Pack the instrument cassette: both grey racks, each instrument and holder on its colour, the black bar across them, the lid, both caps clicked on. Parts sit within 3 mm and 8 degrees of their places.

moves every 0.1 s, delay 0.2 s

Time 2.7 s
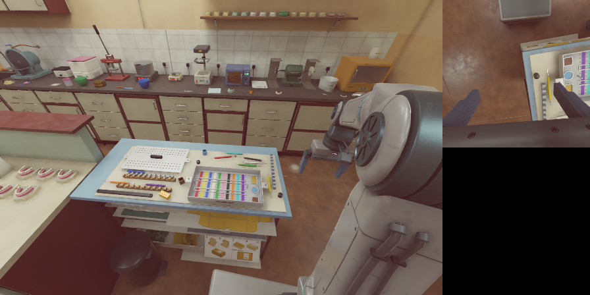C540 R587617351500600500402500519110e548527279

hold
B500500502
B500500507
B500500515
B500500524
B500500532
R499500500 B500500539
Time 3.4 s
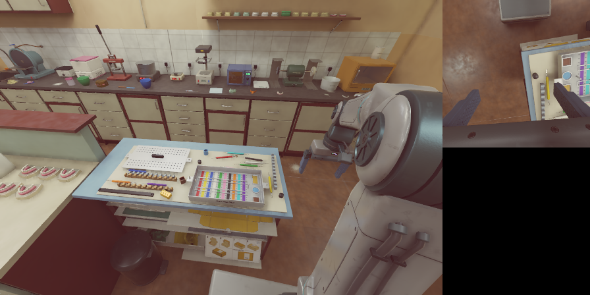C540 R587617351500600500402500519110e547527279

B500500545
B500500552
B500500558
B500500564
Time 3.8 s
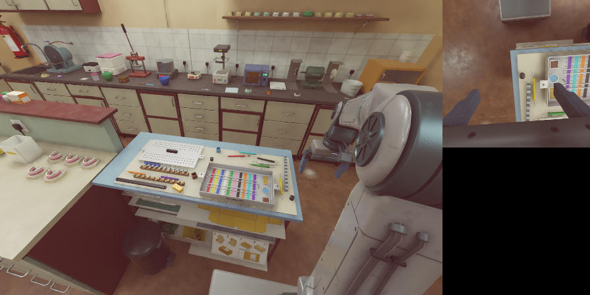C540 R587617351500600500402500519110e547527279

R499500500 B500500569
B500500574
B500500579
B500500582
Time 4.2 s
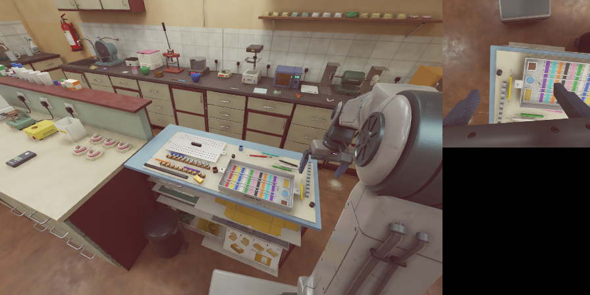C540 R587617351500600500402500519110e546527279

B500500586
B500500588
B500500591
B500500592
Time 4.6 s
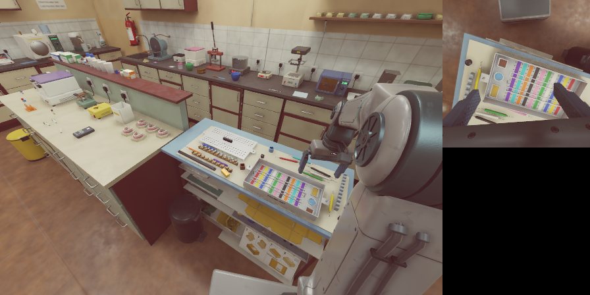C540 R587617351500600500402500519110e546527279

R500500501 B500500592
B500500592
B500500591
B500500590
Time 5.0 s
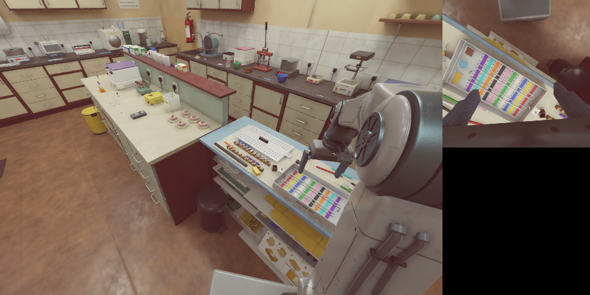C540 R587617351500600500402500519110e546527279

B500500587
B500500584
B500500581
B500500577
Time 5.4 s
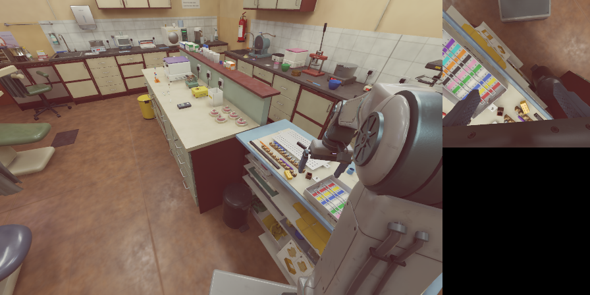C540 R587617351500600500402500519110e546527279

B500500572
B500500566
B500500561
R501499499 B500500555
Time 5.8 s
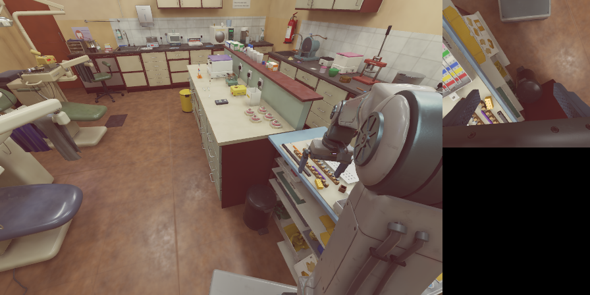C540 R587617351500600500402500519110e547527279

B500500548
B500500540
B500500533
B500500526
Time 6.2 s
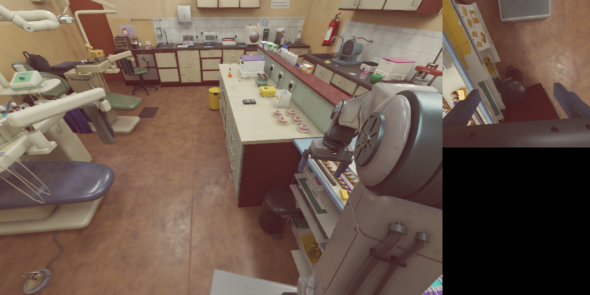C540 R587617351500600500402500519110e547527279

B500500519
R501500500 B500500511
B502500504
B512500500
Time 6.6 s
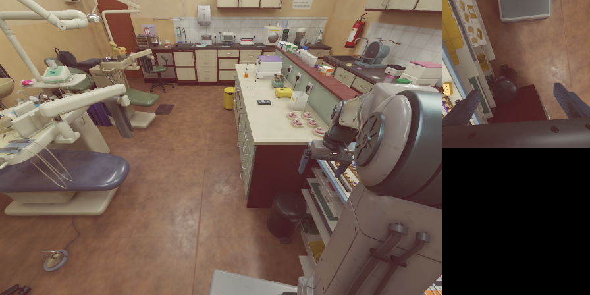C540 R587617351500600500402500519110e547527279

B527500499
B543500499
B554500499
B561500499
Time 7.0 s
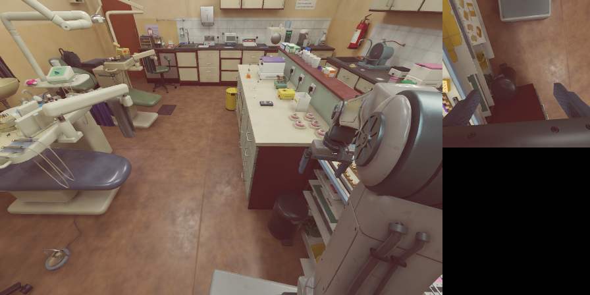C540 R587617351500600500402500519110e548527282

B562500499
B559500499
R500500499 B550500499
B537500499
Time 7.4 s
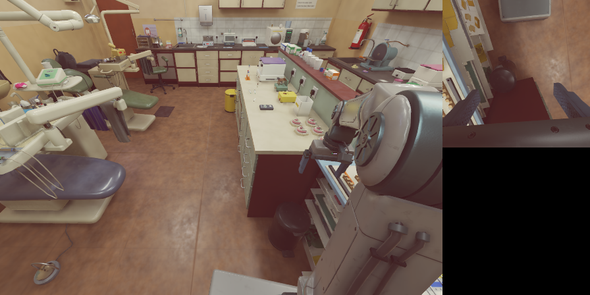C540 R587617351500600500402500519110e548527281

B521500500
B507500498
B500500492
B500500482
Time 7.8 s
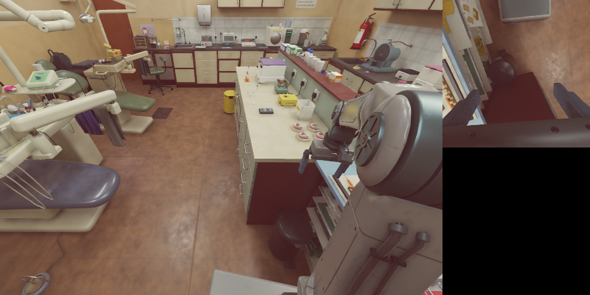C540 R587617351500600500402500519110e547527278

B503500471
R501501501 B505500461
B506500452
R501500499 B507500444
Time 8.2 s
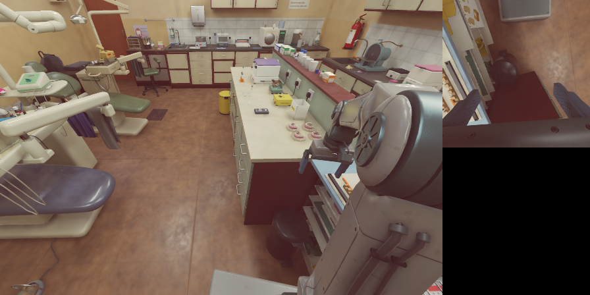C540 R587617351500600500402500519110e548527279

B508499437
R501500500 B509499431
R501500500 B509499425
B510499420
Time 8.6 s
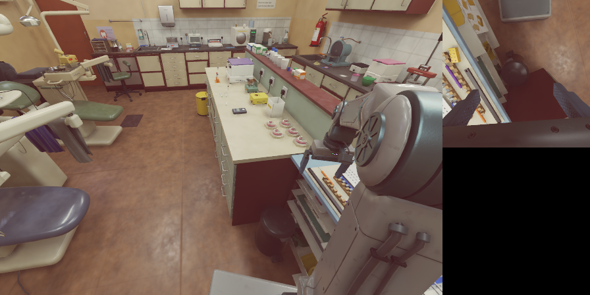C540 R587617351500600500402500519110e549527279

B510499415
B511499412
B511499411
B511499411
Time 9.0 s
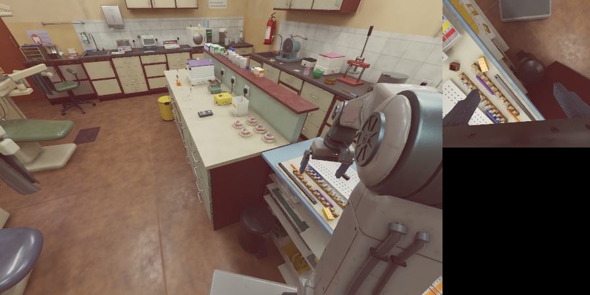C540 R587617351500600500402500519110e549527279

B510499412
B510499413
B510499416
B510499421
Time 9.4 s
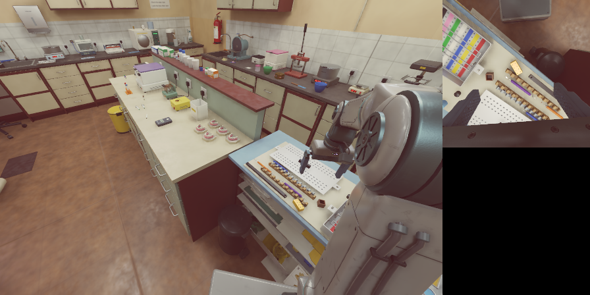C540 R587617351500600500402500519110e549527279

B509499427
B508499433
B507499439
B507499447
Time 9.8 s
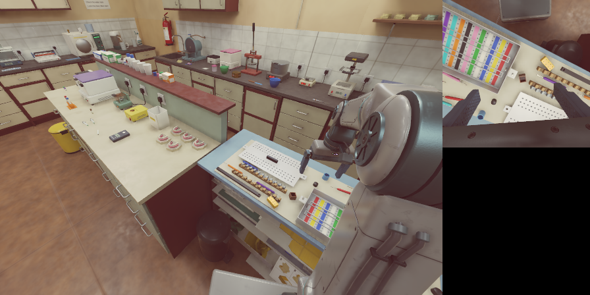C540 R587617351500600500402500519110e549527279

B506499456
B504500465
R499500500 B503500475
B502500484
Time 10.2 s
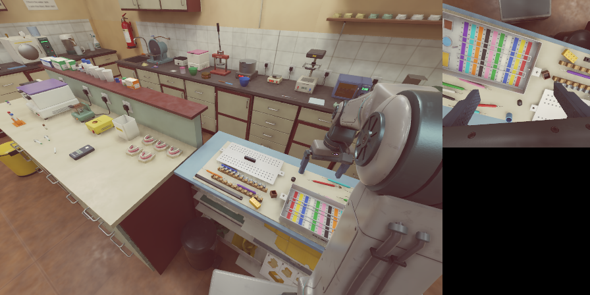C540 R587617350500600500402500519110e548527279

R499500501
R499500501
hold
hold
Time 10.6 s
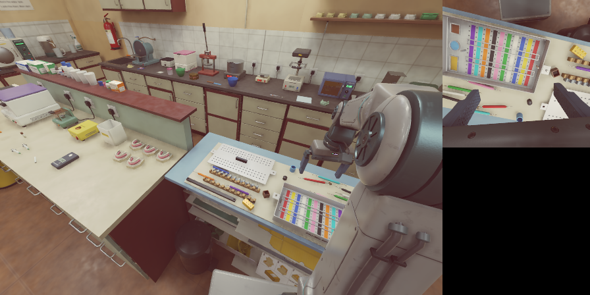C540 R587617351500600500402500519110e547527279

hold
R508503501500501500460
R517507501500502500460
R530513503500503500460
